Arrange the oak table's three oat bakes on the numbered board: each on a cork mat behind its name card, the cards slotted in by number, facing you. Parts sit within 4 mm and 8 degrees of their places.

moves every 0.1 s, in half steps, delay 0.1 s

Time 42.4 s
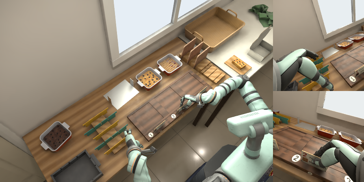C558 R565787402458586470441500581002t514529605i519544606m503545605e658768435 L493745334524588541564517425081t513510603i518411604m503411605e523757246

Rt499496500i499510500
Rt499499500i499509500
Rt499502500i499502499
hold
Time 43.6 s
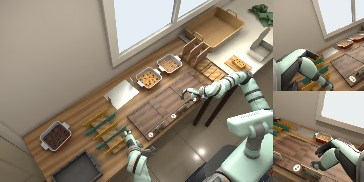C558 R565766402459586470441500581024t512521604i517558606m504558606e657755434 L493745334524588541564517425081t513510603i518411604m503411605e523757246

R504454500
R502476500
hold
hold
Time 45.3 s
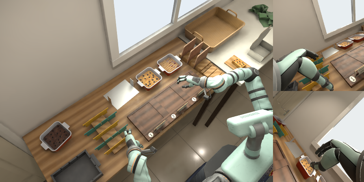C558 R557747417447581525425442530026t512520604i517559606m504559606e661747433 L493745334524588541564518425081t513510603i518411604m503411605e523757246

R494448534610476503500e518498502
R499444528621480502500e522498503
R504438521629482499500
R509436511639486496500
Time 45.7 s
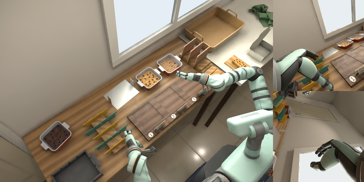C558 R555734426438536570426445462026t512520604i517559606m504559606e666745433 L493745334524588541564517425081t513510603i518411604m503411605e523757246

R516434500649492498500
R526434485655496498500
R535438474661500499500e538494499
R544446467667504502500e545494497
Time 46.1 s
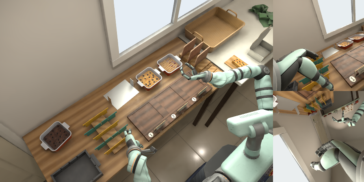C558 R559717424433454559428517432026t512520604i517559606m504559606e674741433 L493745334524588541564517425081t513510603i518411604m503411605e523757247

R551464464671506502500e553492494
R555484462671510500500
R558508473669510498500
R558526489666510493500
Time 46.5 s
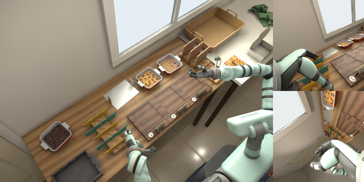C558 R570711414434430474427568503026t512520604i517559606m504559606e686739431 L494745334524588541564517425081t513510603i518411604m503411605e523757246

R557546513661512487500e554496484
R558558535653512480500
R564560554642512472500
R568560572629512467500
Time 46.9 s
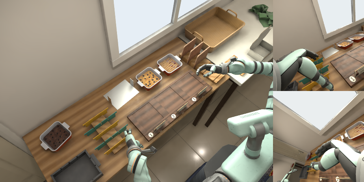C558 R582725418425504434437525573026t512520604i517559606m504559606e700737427 L494745334524588541564517425081t513510603i518411604m503411605e523756246

R573554585615512461500
R578542590604512458500
R582532590590512456500
R583524584576514457500
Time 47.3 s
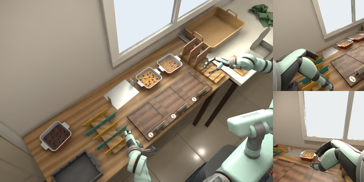C558 R597738436430564468444479580026t512520604i517559606m504559606e711739422 L494745335524588541564517425081t513510603i518411604m503411605e523756246

R580514574563514459500
R573508565553512462500
R564504552542512467500
R554500541531510473500
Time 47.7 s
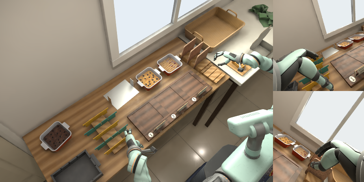C558 R617743456457588517441458568026t512520604i517559606m504559606e718740418 L494745334524588541564517425081t513510603i518411604m503411605e523756246

R541498527520506480500
R526498517514504488500
R513498508507504495500
hold
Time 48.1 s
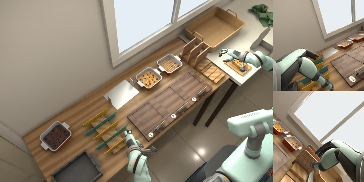C558 R625744463469590532438456565026t512520604i517559606m504559606e721741416 L494745335524588541564517425081t513510603i518411604m503411605e523756246

hold
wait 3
R500496496
hold
hold
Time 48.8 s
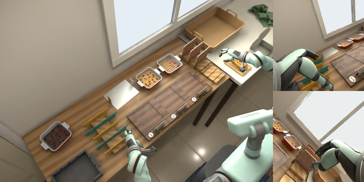C558 R625744462470590532439456565026t512520604i517559606m504559606e721741416 L494745335524588541564517425081t513510603i518411604m503411605e523756246

hold
B503499500
B513497500
R500500502 B527494500
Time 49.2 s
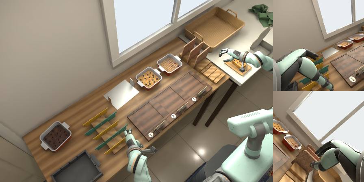C558 R625743463469590532439456565026t512520604i517559606m504559606e720741417 L493745335524588542564518425081t513510603i518411604m503411605e523756247

B539491500
B547489500
B551488500
B551489500
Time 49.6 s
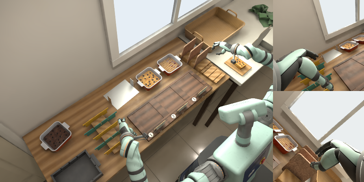C558 R615744480470590532438456566026t512520604i517559606m504559606e712741432 L484746353524588541564517425081t513510603i518411604m503411605e516756261

B546490500
B537491500
B525494500
B512498500
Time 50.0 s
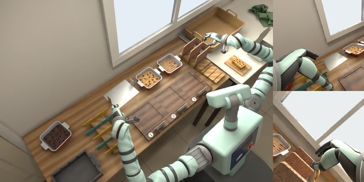C558 R606744498470590532438456566026t512520604i517559606m504559606e703741450 L475745370524588541564517425081t513510603i518411604m503411605e506757280

hold
hold
hold
hold
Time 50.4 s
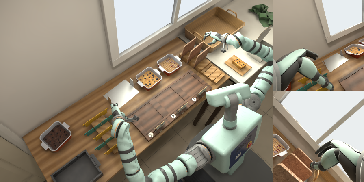C558 R607743497469590532439456565026t512520604i517559606m504559606e702741452 L475744370524588542564518425081t513510603i518411604m503411605e504757282

hold
hold
hold
hold
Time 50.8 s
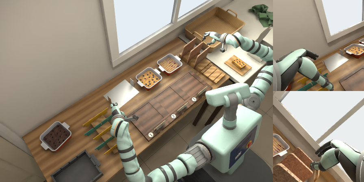C558 R606744499470590532438456565026t512520604i517559606m504559606e702741452 L475745371524588541564517425081t513510603i518411604m503411605e504756282

hold
R504516498
R506536497
R509548495
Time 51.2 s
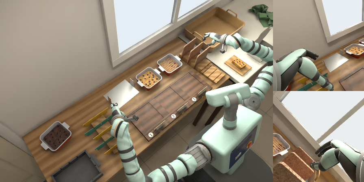C558 R606747498470590532438456565026t512520604i517559606m504559606e702742452 L475745371524588541564517425081t513510603i518411604m503411605e504756282

R511558495
R511558495
R507550495t500503500i500497500m500497500
R504542496t501505499i500495499m500498499
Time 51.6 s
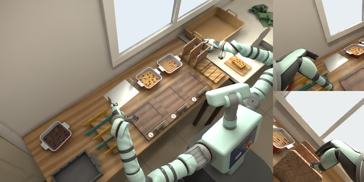C558 R608760497470590532439456565026t512520604i517559606m504559606e707744449 L475745370524588541564517425081t513510603i518411604m503411605e504756282

R502536498t500502500m500498500
R502530498500500498500t500504500i500494500m500495500
R502522498
R502512498t500504500i500496500m500495500
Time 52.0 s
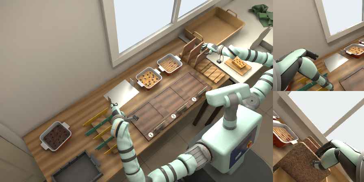C558 R608767497470590532438456565019t513523604i517554605m504556605e708745448 L475745370524588541564517425081t513510603i518411604m503411605e504756282

Rt500504500i500494500m500495500
Rt500504500i500494500m500495500
Rt500504500i500494500m500495500
Rt500499500i500497500m500494500
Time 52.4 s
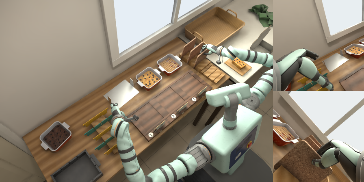C558 R608769497470590532438456565008t513528605i517548606m504549606e708745448 L475745370524588541564517425081t513510603i518411604m503411605e504756282

Ri500499499m500494500
R502498500t500502500i500498499m500496500
R502498502t501509498i500493498m500499499
Rt501516496i500490497m500498498
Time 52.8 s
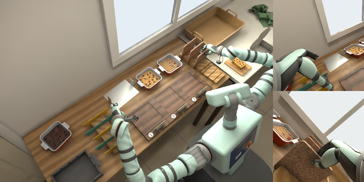C558 R608769497470590532438456565006t513526605i517546606m504545606e708745448 L475745370524588541564517425081t513510603i518411604m503411605e504756282

Rt502519493i499487495m500496496
hold
hold
R500478500t501517494
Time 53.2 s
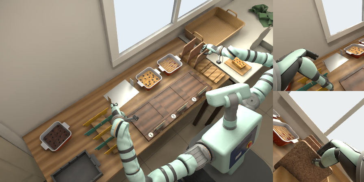C558 R608769497470590532438457565004t513528604i518545606m503546605e708745448 L475745370524588541564517425081t513510603i518411604m503411605e504756282

R502458498
R502448498
R502444498500500502500
R499444494496504502500
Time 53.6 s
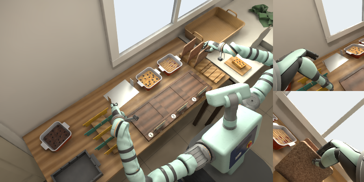C558 R608762497471590532438457566004t512528604i518545606m503546605e707745449 L475745371524588541564517425081t513510603i518411604m503411605e504756282

R497448490490510501500
R496460485482516502500
R494472481476520501500
R492484479474522501500
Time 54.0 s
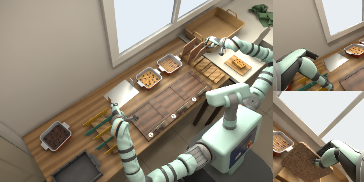C558 R607751495472593524445464575003t512528604i517544605m503546604e703743452 L475745371524588541564517425081t513510603i518411604m503411605e504756282

R493492477473522503500
R493500477471522503500
R493502477472522501500
R492506479472524501500t503517494i499490496e473484511
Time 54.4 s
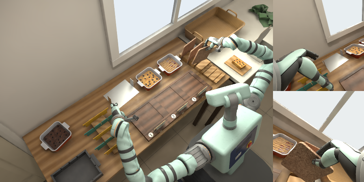C558 R605751489473596508460481590003t512528604i517544605m503546604e697740455 L475745370524588541564517425081t513510603i518411604m503411605e504756282

R494508479472524501500
R495510477471522503500
R495512477471522503500
R494514479472522501500
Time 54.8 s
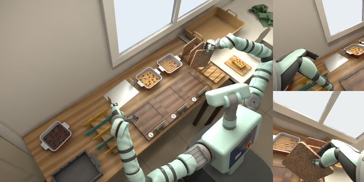C558 R603753484472596491477502597003t512529604i517544606m503545604e692737457 L475745370524588541564517425081t513510603i518411604m503411605e504757282

R492514479472522501500
R494514479472524501500
R495516477471524503500
R495518477471522503500
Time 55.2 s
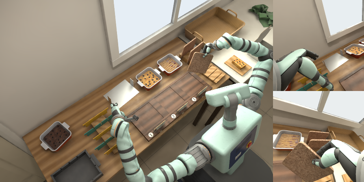C558 R601757479468592476495524597003t512529604i517544606m503545604e688736459 L475745370524588541564517425081t513510603i518411604m503411605e504757282

R495518477472522501500
R495518477472522501500
R494518479471522503500
R495520477471522503500t503518493m500497499
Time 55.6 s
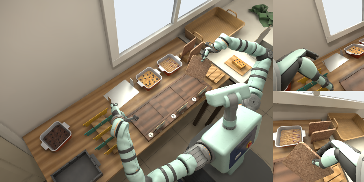C558 R599762474462584462511544589003t512529604i517544606m503545604e686737460 L475745370524588541564517425081t513510603i518411604m503411605e504757282

R495520477471522503500
R497522477470522502500
R497522477470524500500
R495524477472524501500
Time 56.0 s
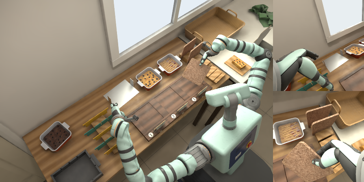C558 R598766469454575453523561576003t512529604i517544606m503546605e685739461 L475745370524588541564517425081t513510603i518411604m503411605e504757282

R495526477471522503500
R497528477471522503500
R497532477472522501500
R497536477474520501500
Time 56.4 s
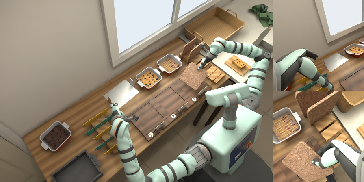C558 R596772464444563447534576555003t512529604i517544606m503546605e685741462 L475745370524588541564517425081t513510603i518411604m503411605e504757282

R496538481478518501500
R498536486486512502500
R501528492492506501500
R502514496496504500500
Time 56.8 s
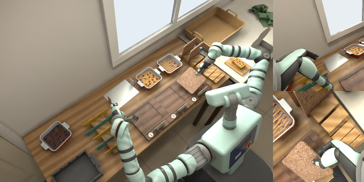C558 R594781460436554445539584537003t512529604i517544606m503546605e687744463 L475745370524588541564517425081t513510603i518411604m503411605e504757282

hold
hold
hold
R502506500496502504500
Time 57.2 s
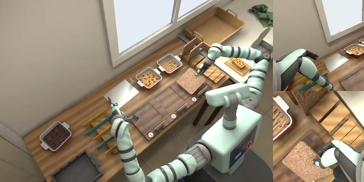C558 R594783460435553445540585535003t512529604i517544606m503546605e687745463 L475745370524588541564517425081t513510603i518411604m503411605e504757282

R504514500493504505500
R504516500494506503500
R502514498494504501500
R500512498
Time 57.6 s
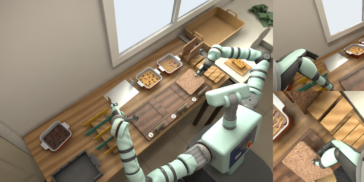C558 R594786460432549445539587529003t512529604i517544606m503546605e688746463 L475745371524588541564517425081t513510603i518411604m503411605e504757282

R498508498t502513496i500492497m501497499
R500502498505500495500t501504499i500497499m500499500
R502498498511500489500t500499500i500501500m500501500
R500498498516500484500t500499500i500502500e473484507
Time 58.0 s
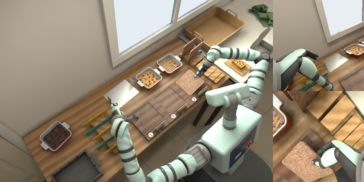C558 R594788460433550445541586530004t512528605i517544606m503546605e687747463 L475745371524588541564517425081t513510603i518411604m503411605e504757282

R500500498518500480500t500499500i500502500m500502500
R498504496519500478500t500498500i500502500m500503500
R498510496519500476500t500495500i499507500m500507500
R498508498519500478500t501492499i500513499m500508500
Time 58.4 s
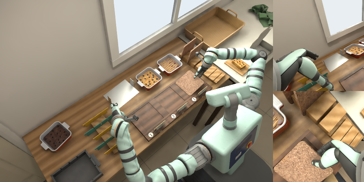C558 R594790460443568454554573542010t512526605i517548606m503549605e681744465 L475745370524588541564517425081t513510603i518411604m503411605e504756282

R502506498518502480500i500512498
R508504503516502482500t501499500i501505499
R515504510514500484500i501499500
R522502517t500503501
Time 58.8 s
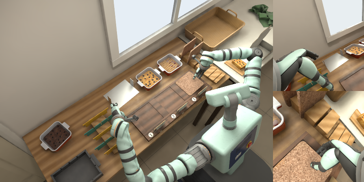C558 R595792461455582464565558550024t513520604i517559605m503556605e674741466 L474745370524588541564517425081t513510603i518411604m503411605e504756282

R526498519t500502500
R519498512
R504498500
R493498491
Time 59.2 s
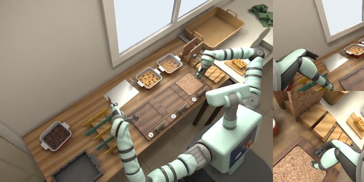C558 R599793464456583466566555551021t513523604i518556605m503556605e677741466 L475745370524588541564518425081t513510603i518411604m503411605e504756282

R488496486
R489496487
R493496491
R496498496
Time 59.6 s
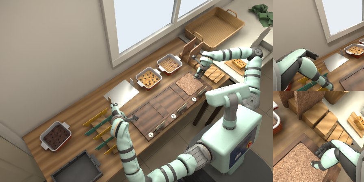C558 R596793461457583466566555551021t513523604i518556605m503556605e674741466 L474745370524588541564517425081t513510603i518411604m503411605e504756282

hold
Rm501500500
hold
R502494498
R502476498
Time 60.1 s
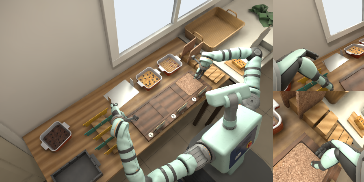C558 R596793461457583466566555551021t513523604i518556605m504557605e673741466 L475745370524588541564517425081t513510603i518411604m503411605e504756282

R502460502502498500500
R503456510508490499500
R502456518516480498500t500497500i500503500m500503500
R501462524520474498500
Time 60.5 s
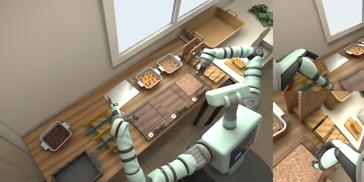C558 R596785463459585467563552557021t513523604i518556605m504557605e673738465 L475745370524588541564517425081t513510603i518411604m503411605e504756282

R501468528522474499500
R503470529522474499500
R503472529522472499500
R503474529522472499500
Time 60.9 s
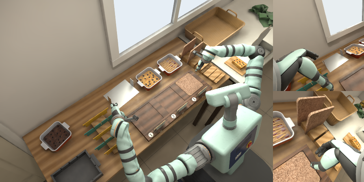C558 R596778470466591474550540577027t513520604i518559605m504559605e674735464 L475745370524588541564517425081t513510603i518411604m503411605e504756282

R503474527522472499500
R503476527522472499500
R503478527522474499500
R503478527522474499500
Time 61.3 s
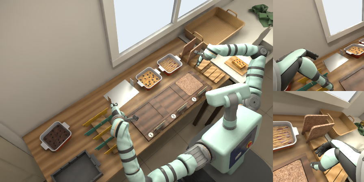C558 R596774476472595483532525591027t513520604i518559605m504560605e676733462 L475745370524588541564517425081t513510603i518411604m503411605e504756282

R503478527522472499500
R503476529522472501500
R503476529522474501500
R503478527522474499500
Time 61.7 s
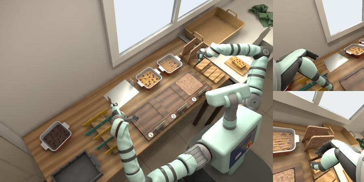C558 R596769483476597494511509599027t513520604i518559605m504560605e679733461 L475745370524588541564517425081t513510603i518411604m503411605e504756282

R503480527522472499500
R503480527522472499500
R505480527522474499500
R505480527522474501500
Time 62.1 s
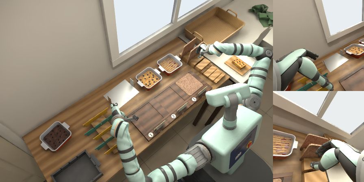C558 R597765490477597506490492599027t513520604i518559605m504560605e683735460 L475745370524588541564517425081t513510603i518411604m503411605e504756282

R505480529522472501500
R505482527522472499500
R503482527522472499500
R503482527522474499500
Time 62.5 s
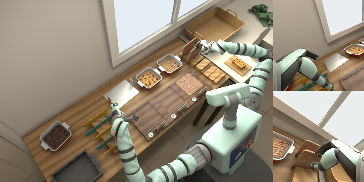C558 R597761497476595517469476592027t513520604i518559605m504560605e689737459 L475745370524588541564517425081t513510603i518411604m503411605e504756282

R505484527522474499500
R505484529522472501500
R505486527520472500500
R503490525520476500500
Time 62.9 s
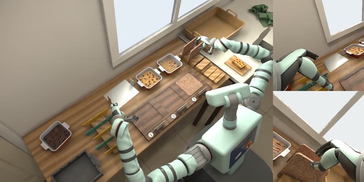C558 R597758503472592527450462578027t513520604i518559605m504560605e693740458 L475745370524588541564517425081t513510603i518411604m503411605e504756282

R504494521518480500500
R504500515512484499500
R503506508508490499500
R502504504504496500500
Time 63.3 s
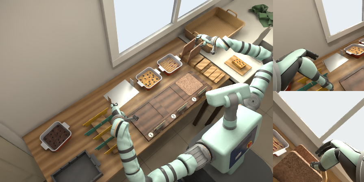C558 R598758508468589534440454565027t513520604i518559605m504560605e696742456 L475745370524588541564517425081t513510603i518411604m503411605e504756282

hold
hold
hold
R504512498
R504528498t500503500i500498500m500497500
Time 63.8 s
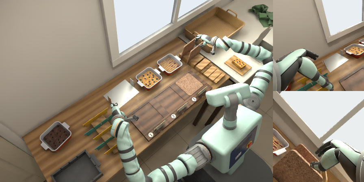C558 R598758508468588534439453564027t513520604i518559605m504560605e697742456 L475745370524588541564517425081t513510603i518411604m503411605e504756282

R502534498i500499500m500499500
R502534498t500508498i500496499m500498499
R502528498t500504500i500497500m500496500
R502520498t500503500i500497500m500495500
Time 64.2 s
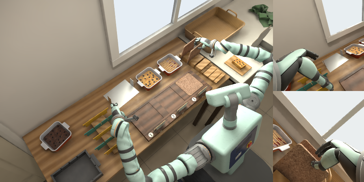C558 R598766508468588534439453564022t513523604i518558605m504558605e698743456 L475745371524588541564517425081t513510603i518411604m503411605e504756282

R502510498i500498501
Rt500502500i500497500m500495500
Rt500503500i500496500m500495500
Ri500495500m500495500
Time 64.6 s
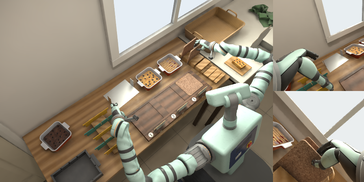C558 R598769508468588534439453564015t513526604i518554605m504553605e698744456 L475745370524588541564517425081t513510603i518411604m503411605e504756282

Rt500503500i500496500m500495500
R500494498t500503500i500495500m500495500
R500478498t500498500i500495500m499500500
R502462498i500495500
